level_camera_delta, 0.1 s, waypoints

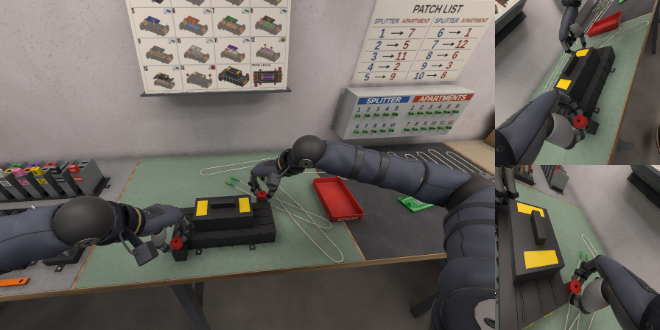R 46 447 419, 0 100 0, -75 0 66, 20, tips 14 30 124, 24 66 125, 6 64 125, -10 40 61, -21 39 55. L -174 447 262, 0 100 -1, -52 -1 -86, 19, tips 14 -31 123, 24 -66 124, 6 -64 125, -10 -40 59, -21 -40 54. Base. Head -20 39. Camera 519, 0 63 78, 100 0 0

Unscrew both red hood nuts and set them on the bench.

R500500500500437500485t501516495i499491497m500493497r500501497l500500498 L501499500501436500486t502485495i499505498m501507497r500499498l500499499 B500500500 E502500
